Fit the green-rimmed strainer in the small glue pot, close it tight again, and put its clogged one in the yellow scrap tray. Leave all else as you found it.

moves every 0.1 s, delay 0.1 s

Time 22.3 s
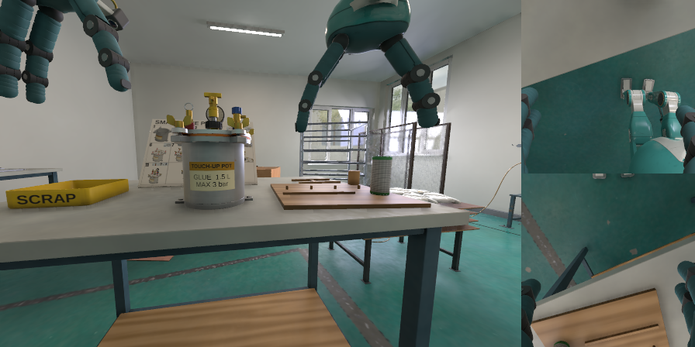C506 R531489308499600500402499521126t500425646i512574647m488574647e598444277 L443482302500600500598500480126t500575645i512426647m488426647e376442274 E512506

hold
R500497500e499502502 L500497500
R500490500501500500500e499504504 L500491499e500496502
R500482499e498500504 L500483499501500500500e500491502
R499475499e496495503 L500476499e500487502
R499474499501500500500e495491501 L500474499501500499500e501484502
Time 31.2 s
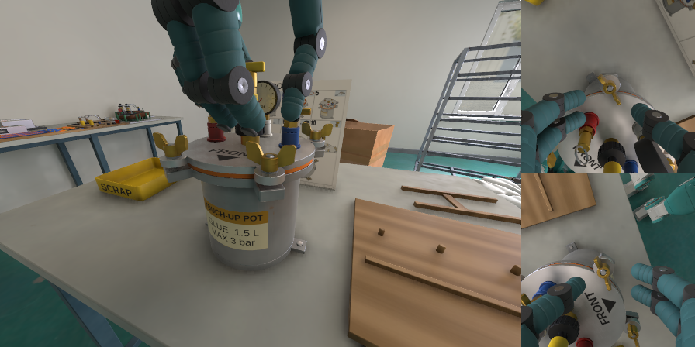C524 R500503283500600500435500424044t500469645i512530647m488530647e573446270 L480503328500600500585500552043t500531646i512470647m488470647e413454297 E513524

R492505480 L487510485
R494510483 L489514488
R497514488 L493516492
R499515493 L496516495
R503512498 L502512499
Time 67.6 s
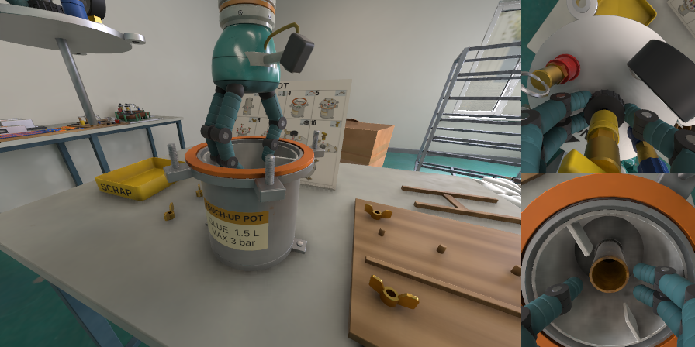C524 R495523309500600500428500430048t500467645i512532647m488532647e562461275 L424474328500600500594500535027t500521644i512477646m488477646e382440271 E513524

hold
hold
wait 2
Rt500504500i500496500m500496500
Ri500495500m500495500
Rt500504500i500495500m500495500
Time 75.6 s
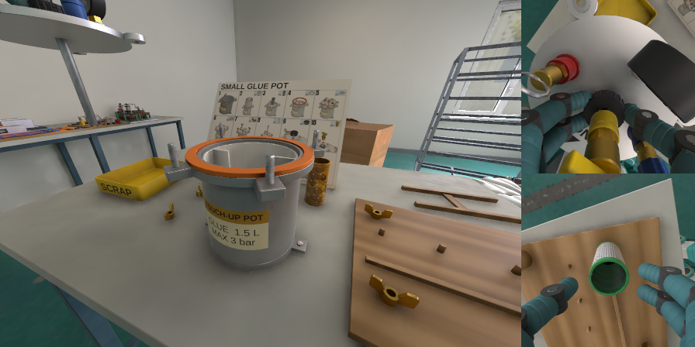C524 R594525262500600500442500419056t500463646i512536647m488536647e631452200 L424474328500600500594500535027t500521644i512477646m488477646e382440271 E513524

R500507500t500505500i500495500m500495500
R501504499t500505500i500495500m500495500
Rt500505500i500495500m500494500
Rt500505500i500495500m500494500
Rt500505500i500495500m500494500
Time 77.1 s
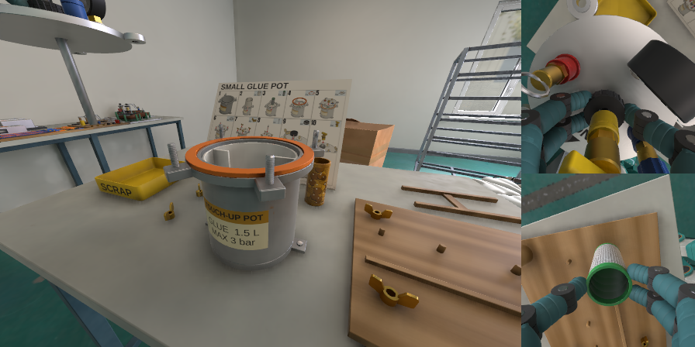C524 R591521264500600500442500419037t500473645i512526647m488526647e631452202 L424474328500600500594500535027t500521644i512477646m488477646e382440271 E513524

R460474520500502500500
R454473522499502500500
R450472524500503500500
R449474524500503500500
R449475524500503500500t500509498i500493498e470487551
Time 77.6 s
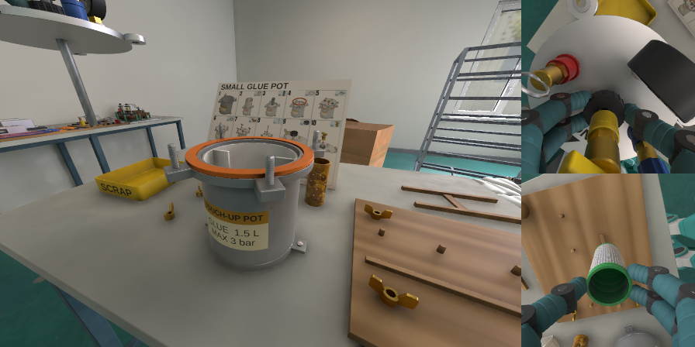C524 R569508274500600500438500421037t500473645i512526647m488526647e625449225 L424475328500600500594500535027t500521644i512477646m488477646e382440271 E513524

R449476525500502500500
R449477525501502500500t500510498m500491498
R448478524500503500500
R448479525500503500500
R447481525501503500500e452487533
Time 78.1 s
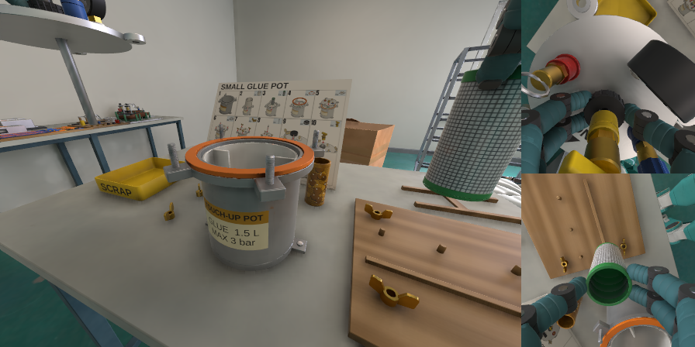C524 R541495287500600499435500424036t500472646i512525646m488526647e605443250 L424475328500600500594500535027t500521644i512477646m488477646e382440271 E513524

R447483525501503500500e449487528
R447484525501503500500t500511497i500492498e447490525
R447487525501502501500t500512497m500490497e445493521
R449494524501502501500e446497518
R457499521501502500500e453500513
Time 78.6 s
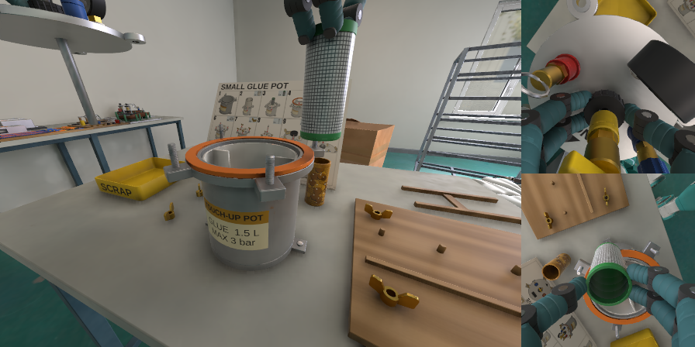C524 R513486301500600499431500428036t500473646i512525646m488526647e577438266 L424475328500600500594500535027t500521644i512477646m488477646e382440271 E513524

R467508516500502500500e463505510
R478513511
R487518506501501501500
R494530502
R499539501
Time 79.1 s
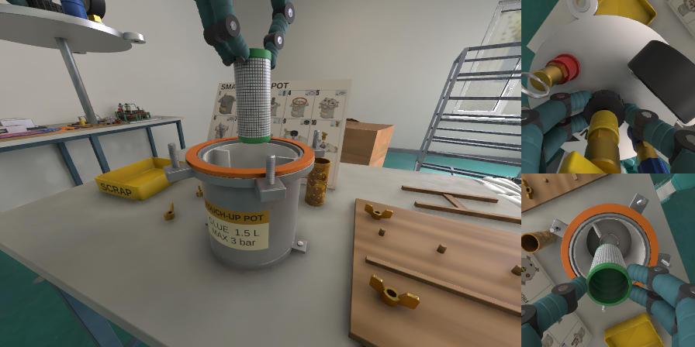C524 R496491309500600499429499430036t500473646i512525646m488526647e559441271 L424474328500600500594500535027t500521644i512477646m488477646e382440271 E513524

R501544500
R500544499e504520505
R500541498e502518504
R500537499e502517503
R500531499
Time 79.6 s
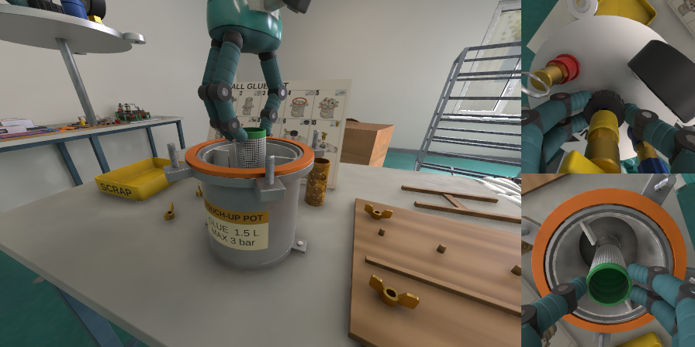C524 R495513309500600499428500430036t500473646i512525646m488526647e561452274 L424474328500600500594500535027t500521644i512477646m488477646e382440271 E513524

R501523500
R500512500
R500504499
hold
hold
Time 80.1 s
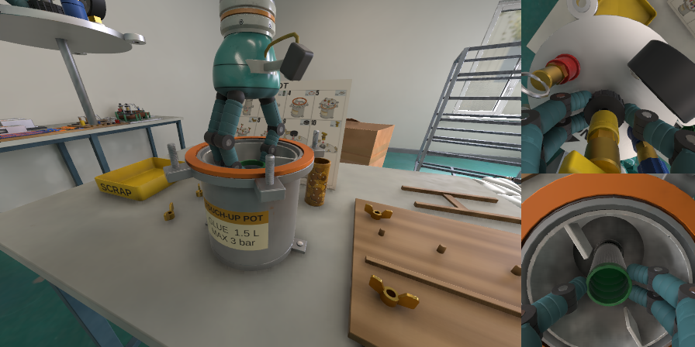C524 R495523309500600500428500430036t500473646i512525646m488526647e561457275 L424475328500600500594500535027t500521644i512477646m488477646e382440271 E513524

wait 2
R500500500
R499501501
R499503501
R500504500
R500505500
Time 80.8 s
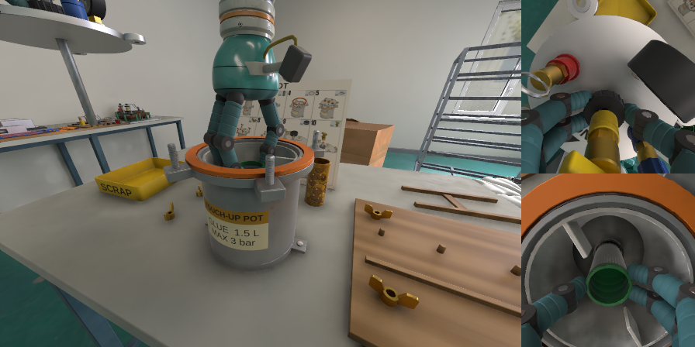C524 R495524309500600500428500430036t500473646i512525646m488526647e561458275 L424475328500600500594500535027t500521644i512477646m488477646e382440271 E513524

R500505499
R500505499
R501504500
R501503500
hold
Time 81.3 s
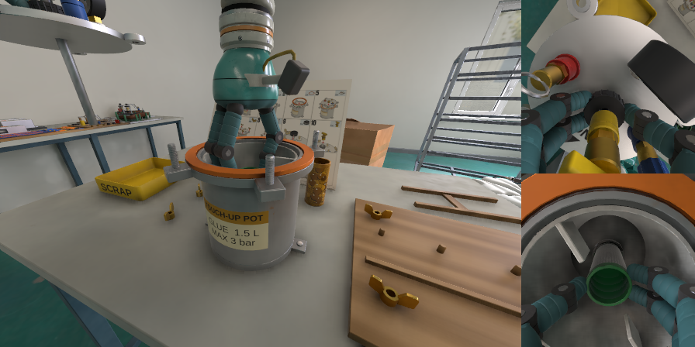C524 R495527309500600500428500430036t500473646i512525646m488526647e561459275 L424475328500600500594500535027t500521644i512477646m488477646e382440271 E513524

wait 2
Rt500506498i500496499m500495499
R500500500500501500500t500501500i500499500m500499500
R500499500t500498500i500502500m500501500
Rt500497500i500503500m500503500
R500497499t500496500i500504500m500504500 Lt500461477i500537480
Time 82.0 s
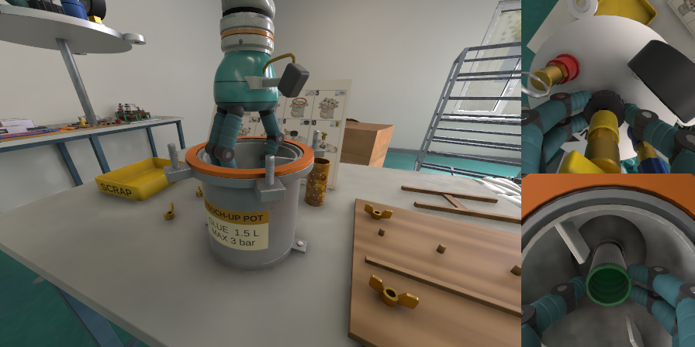C524 R495527309500600499428500431038t500471646i512526647m488527647e560460275 L424475328500600500594500535027t500521644i512477646m488477646e382440271 E513524

R500494499501499500500t500496500i500505500m500505500
R500488499
R501481500t500499500 L501496499
R500471500 L507494498
R500463500e498479496 L514492496
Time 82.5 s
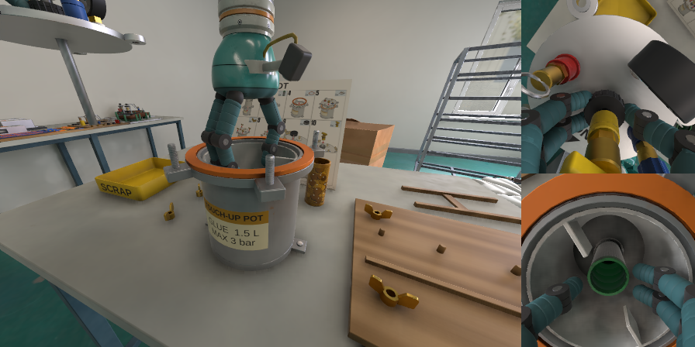C524 R495522309500600500428500430048t500467646i512531647m488532647e561457275 L424475328500600500594500535026t500521645i512477646m488477646e382440271 E513524

R502466500e499480496 L523489493
R505473500e501485497 L530486490
R513482501499498500500 L539484488
R523487503500497500500 L545483487
R537492505500496500500 L551483486500499501500
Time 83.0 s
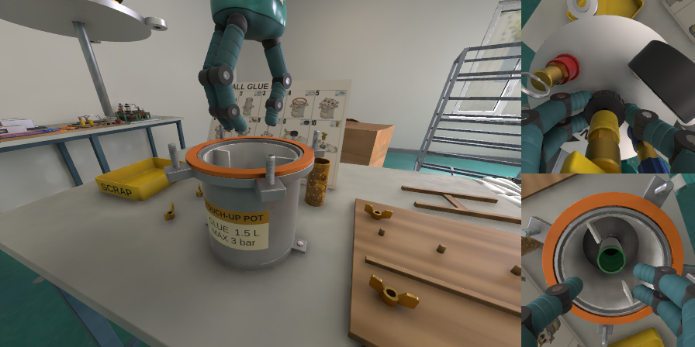C524 R498507310500600500429500429048t500467646i512532647m488532647e562449273 L438470324500600500594500535026t500521645i512478646m488477646e388437275 E513524

R548495506500494500500 L553485485e533484515
R555501507500493500500 L554487484e532485512
R558507508500493500500 L554490484e535488513
R558514508500493500500 L554495485e537489512
R556520507500493500500 L553500486
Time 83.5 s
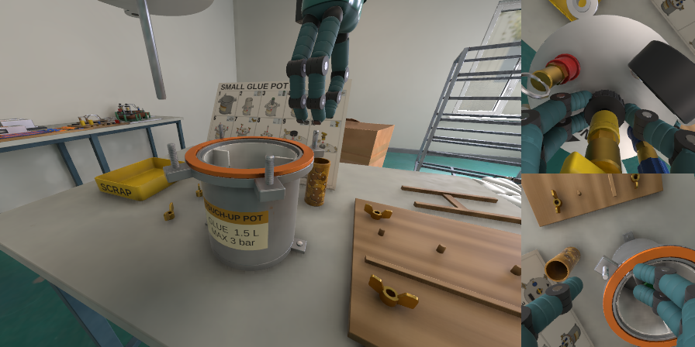C524 R523506314500600500437500422048t500467646i512532647m488532647e582450268 L466464317499600500593501536026t500521645i512478646m488477646e405430284 E513524

R551527506500493500500e530514487 L548506486501500500500
R544533506500494500500e524516489 L541512488501499500500
R535539505500496499500e518519492 L531519491
R527544504500497499500e513522495 L523526493
R518546503500498500500e509523497 L515532496
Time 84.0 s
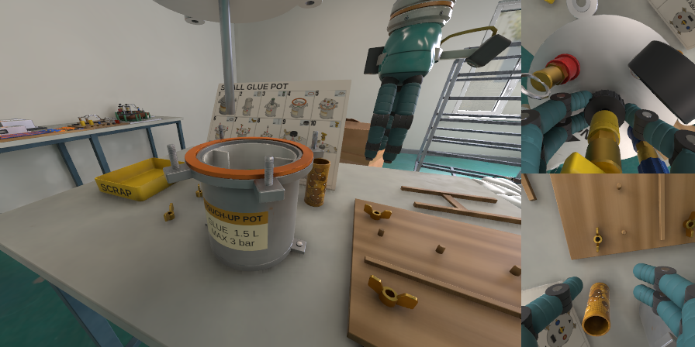C524 R548522317500600500446500416048t500467646i512532647m488532647e597458262 L490470311499600501593501537026t500521645i512478646m488477646e421429289 E513524

R511545501 L509537498
R505539499500499500500 L504542498
R502528500 L501543499
R500514500 L499538500
L499531500
